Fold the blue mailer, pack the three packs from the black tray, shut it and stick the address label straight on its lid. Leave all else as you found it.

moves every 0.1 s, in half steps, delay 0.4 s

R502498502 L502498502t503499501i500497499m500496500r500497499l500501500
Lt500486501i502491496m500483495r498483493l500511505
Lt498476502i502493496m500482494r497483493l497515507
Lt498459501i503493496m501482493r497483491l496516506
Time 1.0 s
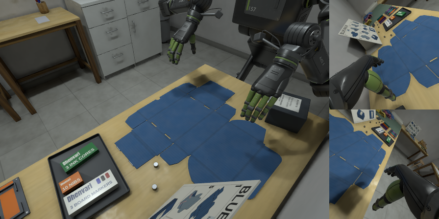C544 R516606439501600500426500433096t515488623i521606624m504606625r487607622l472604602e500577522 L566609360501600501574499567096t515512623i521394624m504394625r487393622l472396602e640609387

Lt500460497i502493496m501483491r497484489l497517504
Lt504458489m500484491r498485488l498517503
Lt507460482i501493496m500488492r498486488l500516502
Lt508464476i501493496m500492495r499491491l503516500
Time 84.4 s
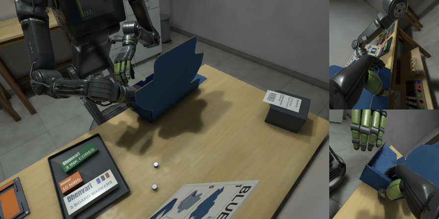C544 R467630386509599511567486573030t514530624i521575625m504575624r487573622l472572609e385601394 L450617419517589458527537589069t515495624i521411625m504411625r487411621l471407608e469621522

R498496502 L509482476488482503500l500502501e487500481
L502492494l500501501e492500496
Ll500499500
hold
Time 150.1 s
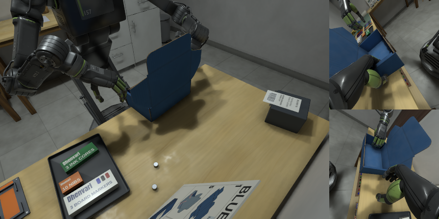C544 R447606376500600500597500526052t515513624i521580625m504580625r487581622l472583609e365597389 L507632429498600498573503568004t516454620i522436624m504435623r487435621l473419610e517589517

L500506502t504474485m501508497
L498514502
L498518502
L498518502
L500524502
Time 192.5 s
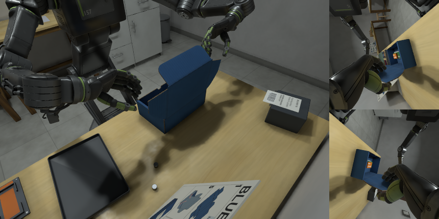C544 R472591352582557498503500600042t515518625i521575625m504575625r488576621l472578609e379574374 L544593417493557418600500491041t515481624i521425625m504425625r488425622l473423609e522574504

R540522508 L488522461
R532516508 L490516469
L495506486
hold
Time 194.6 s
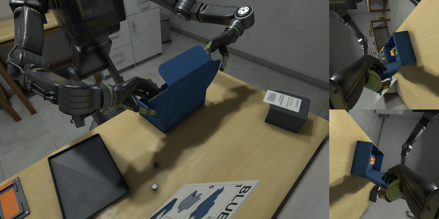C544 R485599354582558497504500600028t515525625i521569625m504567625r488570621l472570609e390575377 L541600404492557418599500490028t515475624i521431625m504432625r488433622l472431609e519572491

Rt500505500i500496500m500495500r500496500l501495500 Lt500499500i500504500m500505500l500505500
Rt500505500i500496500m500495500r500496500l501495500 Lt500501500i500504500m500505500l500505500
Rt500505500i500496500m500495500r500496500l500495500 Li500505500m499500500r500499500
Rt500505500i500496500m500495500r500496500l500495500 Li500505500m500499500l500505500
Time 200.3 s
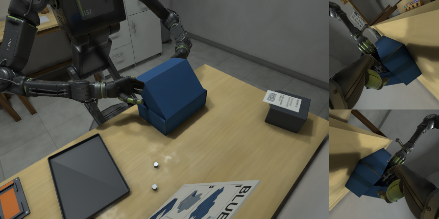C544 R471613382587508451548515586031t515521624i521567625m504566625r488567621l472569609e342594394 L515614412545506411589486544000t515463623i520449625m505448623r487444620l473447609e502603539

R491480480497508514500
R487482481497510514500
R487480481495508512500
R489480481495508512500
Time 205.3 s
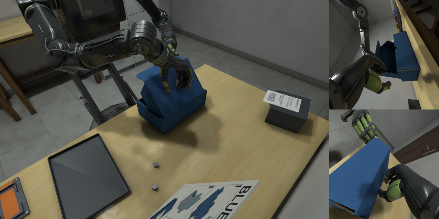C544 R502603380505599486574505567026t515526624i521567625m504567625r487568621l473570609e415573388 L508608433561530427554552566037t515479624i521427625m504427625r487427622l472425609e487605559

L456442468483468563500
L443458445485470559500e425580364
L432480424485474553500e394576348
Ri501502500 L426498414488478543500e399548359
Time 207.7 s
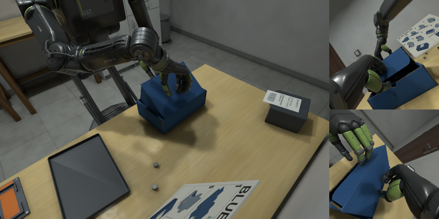C544 R501607381505599486575505565026t515526624i520568626m504567625r487568621l473570609e414576389 L486612407545566440460575553036t515479624i521428625m503428625r487427622l472425609e471620520

hold
R496500504i502500499 L502508498m501498501
R494502506 L504516496
R492502508 L504520496m501497501
R492504508 L504518498
R492510508i501501501 L500512502m500496501
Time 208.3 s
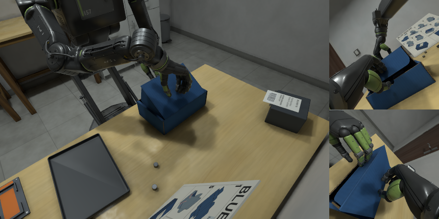C544 R501608382505599486575505565026t515526624i521567625m504567625r487568621l473570609e414576389 L486614407545566440460575553036t515479624i521428625m504429625r487427622l472425609e471621521

R492514508 L494502508
R492518508 L485494515
R492520508 L481490521m499495501
R494518506i500501501 L483490529m499499500
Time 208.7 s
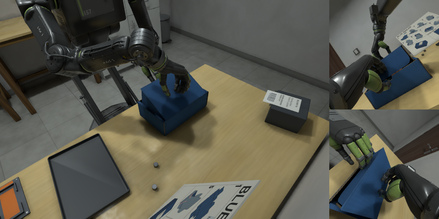C544 R500608383505599486576505565026t515526624i521567624m504567625r487568621l473570609e412578389 L486618407545567440460575553035t515479624i521428625m505429625r487427622l472425609e471621522

R494518506 L488490533m500502499
R494520506i500501501 L498490538
R496520504 L508488538
R498518504i500502500 L514488541
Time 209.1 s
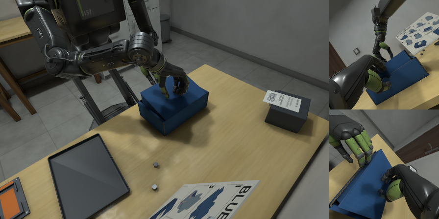C544 R499612384505599486575505565026t515526624i522567625m504567625r487568621l473570609e411580389 L483617411545567440460575553038t515479624i521427625m504425626r487427622l472425609e469621526

R498518504 L514490539
L518492533e508494532
L523492527e511492527
R496504500i501503501 L525492525
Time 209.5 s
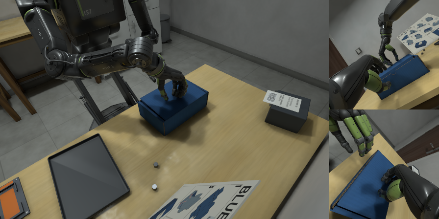C544 R498615385505599486575505565026t515526624i521567626m504567625r487568621l473570609e410582390 L484615418545567440460575553037t515479624i521427625m504427625r487427622l472425609e472620534

L527488523500498500500
R494492496i501503501 L541474520500496500500
R491482490 L557456515498492498500
R491470486 L563446513498490498500
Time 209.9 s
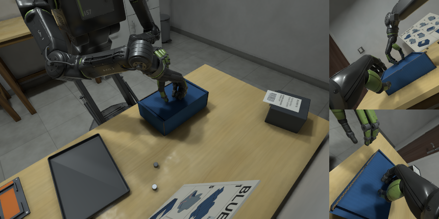C544 R498616385505599486575505566025t515526624i521566625m504567625r487568621l473570609e410583390 L488614425545567440460575553037t515479624i521427625m504427625r487427622l472425609e475618540

R491468488i500499499 L563444515498490498500
R491468488 L561446515496490498500
R491470490 L559450515496492498500
R492480494 L536468508498494498500
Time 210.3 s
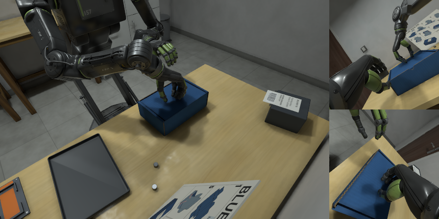C544 R497614383505599486575506566027t515526624i522569626m504567625r487568621l473570609e409581388 L501606429548566442458575551037t515479624i521427625m504427625r487427622l472425609e482615542

hold
L498498500
hold
hold
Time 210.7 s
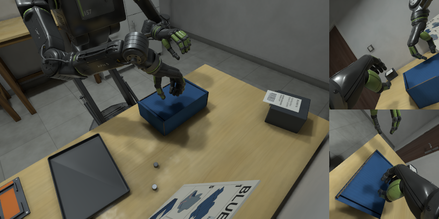C544 R496608381505599486575506566026t515526624i522568625m504567625r487568621l473570609e408579387 L513597432552564444456577547037t515479624i521427625m504427625r487427622l472425609e490611541

hold
hold
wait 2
R498496500
Re502504498 Le500508496
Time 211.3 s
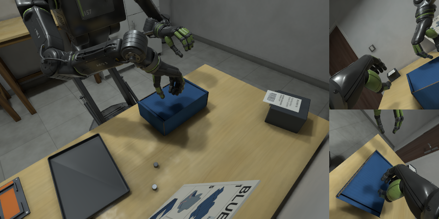C544 R495608381505599486575506565026t515526624i522568625m504567625r487568621l473570609e408579387 L513596432553564444456577546037t515479624i521427625m504427625r487427622l472425609e490611541

R498496502e504508498 Le504516492
Re504514496 L498496500e511522487
Re506514494 Le515526483
R498496500e506518494 Le517530481
R498496500e508520494 L498496502e517532479
Re508520494 Le517534477
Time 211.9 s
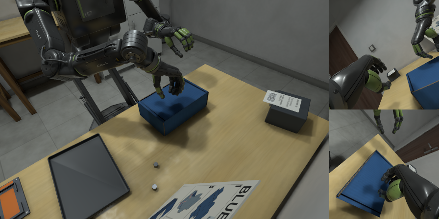C544 R495608381505599486575506565026t515526624i522568625m504567625r487568621l473570609e409581386 L513596432553564444456577547037t515479624i521427625m504427625r487427622l472425609e491614540

Re508518494 Le517532475
Re508518496 Le517530477
Re506516496 Le515526479
R498498502e506512496 L498500500e511522481
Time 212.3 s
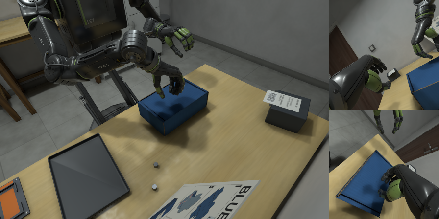C544 R495608380505599486575506565026t515526624i522568625m504567625r487568621l473570609e410585385 L513596432553564444456577547037t515479624i521427625m504427625r487427622l472425609e494621535

R498500500e504510498 Le509516486
Re504506500
L498498502
R498498502
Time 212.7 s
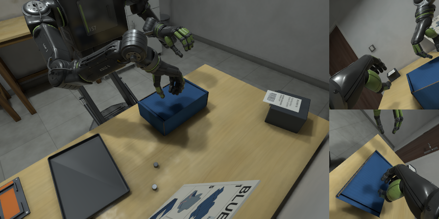C544 R495608381505599486575506565026t515526624i522568625m504567625r487568621l473570609e412588384 L513596432553564444456577546037t515479624i521427625m504427625r487427622l472425609e497627531

hold
hold
hold
hold
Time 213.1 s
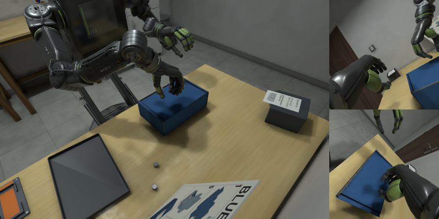C544 R495608381505599486575506565026t515526624i522568625m504567625r487568621l473570609e412589384 L513596432553564444456577546037t515479624i521427625m504427625r487427622l472425609e498628530

Lt500504501i500494502m500498501r500501499
Lt500515502i501483502m500489502r501515492l502508498
Lt500526501i502477501m501477502r501527476l505525489
Lt500528497i502478498m502471499r502529457l506534470
Lt500520497i502483497m502477498r503517456l504527457
Li501490497r502506472l503511463
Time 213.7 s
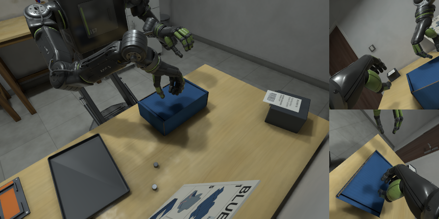C544 R495608381505599486575506565026t515526624i522568625m504567625r487568621l473570609e412589384 L513596432553564444456577546054t515488626i522416628m504421627r488436617l473430608e498628530

Lr500501487l500500481
Lr500500495l501499493
R496496496502502498500t500504500i499496500m500496500r500495500l500496500 L508500496t500489501i500506500m500507500l501500497
R483484475510508493500 L549508484498492498500t500484501i500509500m500512500
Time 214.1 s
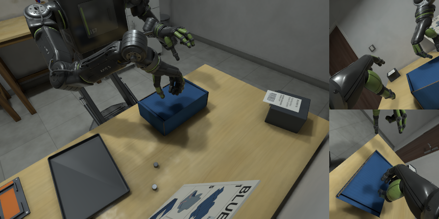C544 R495608381505599486575506565026t515526624i522568625m504567625r487568621l473570609e412589384 L513596432553564444456577546096t515512623i524396625m506394625r490460570l478462564e498628530

R470474454521512487500i500496500m500496500l500496500 L592518473496484496500t500485501m500512500r500500499l500500499
R469474446523514485500t500503500i500496500m500495500r500495500l500496500 L606524461496482494500t500488500i500509499m500512500e507498484
R472480453521512487500i500496500r500495500l500496500 L604526453496484494500t500486500i500510500m500512500e506500470
R478486467514510491500t500503500i500496500m500495500l500496500 L597526447496488496500t500486500i500511500m500512500e506498456
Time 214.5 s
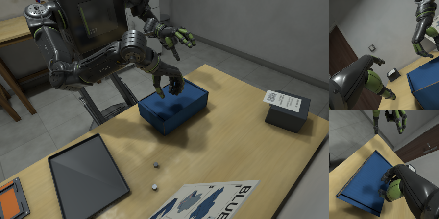C544 R493606377508599491578500563020t515530624i521565625m504564625r487564621l473567609e410590383 L521598430555563446455578544081t515500624i523405626m506403625r490460567l479461560e499627530

R483490477510508493500t500503500i500496500m500495500r500495500l500496500 L589526440496492498500t500488500i500512500m500512500e507496448
R487494481508506494500t500503500i500496500m500495500r500495500l500496500 L585526436498494498500t500497500i500511500m500512500e507492438
R487498483508504494500t500503500i500496500m500495500r500495500l500496500 L584526432498494498500t500498500i500505500m500505500
R489500485508504494500t500503500i500495500m500495500r500495500l500496500 L582528430498494498500t500498500i500505500m500505500
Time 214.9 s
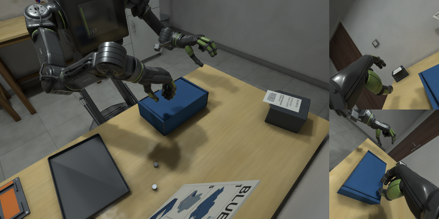C544 R489603369515599503582486555013t515532624i521561625m504560625r487559621l473563609e404591380 L541604421563560450453580538056t515486624i523416626m506415625r490460566l479461560e501626524

R489500485508504496500t500503500i500495500m500495500l500496500 L582528430498494498500
R489498483506506496500t500503500i500495500l500496500 L582526430498494498500t500499500
R489498485506504496500t500501500i500499500m500499500l500496500 L573522436498496498500t500493499i500505499m500505499r500500498l500500499
R492498494504502496500t500507498i500496498m500498499 L542512462498498498500t500496499i500502499m500502499r500500499l501500500
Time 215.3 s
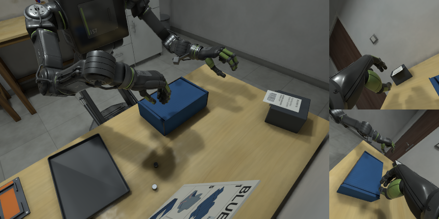C544 R487602365520597509583478550003t515536624i521555625m504553625r487553622l473557609e401592380 L562611405566559453452581534040t515481624i523426626m506426625r490460566l479461560e502623510

Rt501513495i499493497m500496498 L511502489t500499500i500499500m500499500r500500501
Rt501516494i499492497m500495498 Lt500503501r500500501l500500501
Rt501509497i500495498m500498499 Lm500498501
Rt500499501i500499500m500501501
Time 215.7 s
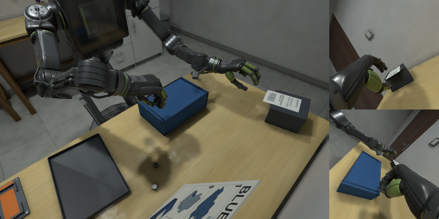C544 R485602362523596513584474547000t515540623i521551625m504550625r487551622l473553609e400593379 L575616394568558455452582532031t515476624i523430625m506430625r490460565l479461559e503617495

hold
R500500502i500499500
Rt501502499i500498499
Rt501502499m500500499
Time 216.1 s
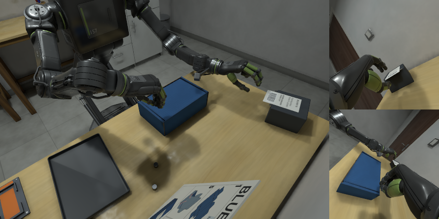C544 R485602362523596513584474547000t515541623i521552625m504549625r487551622l473553609e400593379 L575615394568557454452582532037t515479625i523428625m506427625r490460566l479461560e503617494

R500498502
Rt500502500
hold
L512506497496500494500
L531520486491500488500
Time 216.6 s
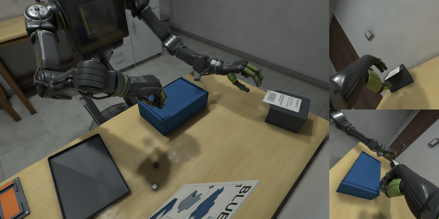C544 R485603362523596513584474548000t515540623i521551625m504549624r487551622l473553609e400593379 L575615394568557454452582532037t515479625i523428625m506427626r490460566l479461560e503617494

L537526476491500486500e502470458
L535520474493500490500e514454457
L535508478494500494500
L531502480
L523498485
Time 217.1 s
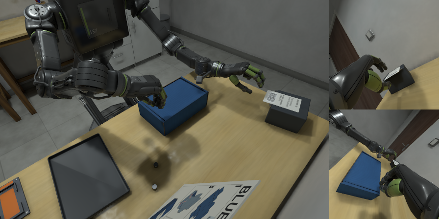C544 R485602362523596513584474548000t515541624i521552625m504550625r487551622l473553609e400593379 L581619391572550452458586528037t515479625i523428625m506427626r490460566l479461560e502615489

hold
L500496502500500500500
hold
hold
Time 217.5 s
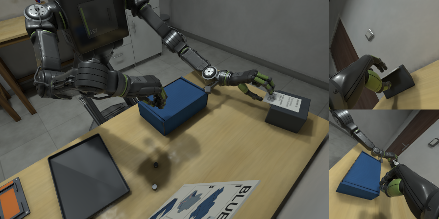C544 R485602362523596513584474548000t515541624i521552625m504550625r487551622l473553609e400593379 L588621386573547451461588526037t515479625i523428625m506427626r490460566l479461560e504604480

hold
hold
L498496506
L498494506
hold
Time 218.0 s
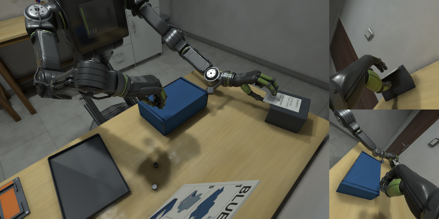C544 R485603362523596513584474548000t515541624i521552625m504550625r487551622l473553609e400593379 L588621386573547451461588526037t515479625i523428625m506427626r490460566l479461560e504604479

hold
hold
L496498502t500493500i500505500m500505500
hold
L496498502t500493500i500505500m500506500
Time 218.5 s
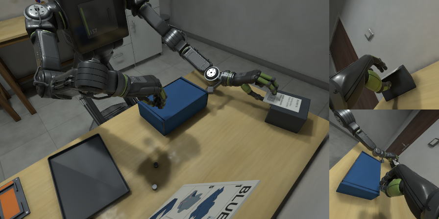C544 R485603362523596513584474548000t515541624i521552625m504550625r487551622l473553609e400593379 L588620386573547451461588526037t515479625i523428625m506427626r490460566l479461560e505604480

Lt500494500i500505500m500506500
Lt500495500i500505500m500506500
Lt500495500i500505500m500506500
L498496502t500494500i500505500m500506500
Lt500494500i500505500m500506500
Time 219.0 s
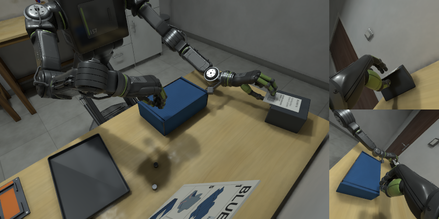C544 R485603362523596513584474548000t515541624i521552625m504550625r487551622l473553609e400593379 L588621386573547451461588526023t515471625i523433625m506434626r490460566l479461560e504604480

Lt500494500i500505500m500506500
Lt500494500i500505500m500506500
Lt500494500i500505500m500506500
Lt500495499i500505500m500501499
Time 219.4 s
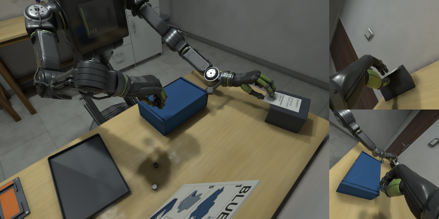C544 R485603362523596513584474548000t515541624i521552625m504550625r487551622l473553609e400593379 L588621386573547451461588526009t515465625i524440625m506441626r490460566l479461560e504604479

Lt500498499i500506500
R500498502 Lt500494498i500502499m500505498l500500499
Lt500490496i499504497m499508497r500500497l501500497
Lt501488496
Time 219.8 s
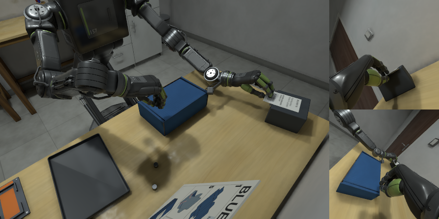C544 R485602362523596513584474548000t515541624i521552625m504550625r487551622l473553609e400593379 L588620386573547451461588526000t515460625i524445626m506445626r490460566l479461560e504604479

Lt501490496m499506497r500500497
L498498504500500500500t501491497r500500497l501500497
Li499504499
Lr500500497
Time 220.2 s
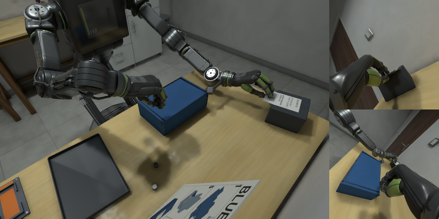C544 R485602362523596513584474547000t515541624i521552625m504550625r487551622l473553609e400593379 L588620385573547451461588526000t515459624i524446625m506446626r490460564l479461557e504604479

L498496504r500500497l500500498
L498478506
L494456510r500499497l500500498
L483444515
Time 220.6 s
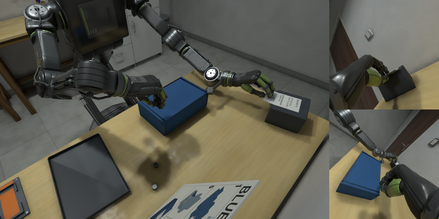C544 R485602362523596513584474548000t515541624i521552625m504550625r487551622l473553609e400593379 L588620386574547451461588526000t515459624i524446625m506446626r491460561l480461555e504604479

L473442521
L465446524m500505498r499499499l500499499e498530534
L459452524
L451462522500502498500
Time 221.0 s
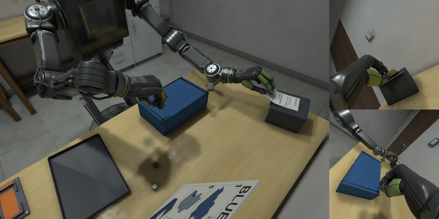C544 R485602362523596513584474548000t515541624i521552625m504550625r487551622l473553609e400593379 L587614387573547451461588526000t515458624i524446625m506447625r491460558l479461553e505608484

L437472521500504500500r500499499l500499499
L415478524500508500500
L393480525500510500500
L383484524500512500500
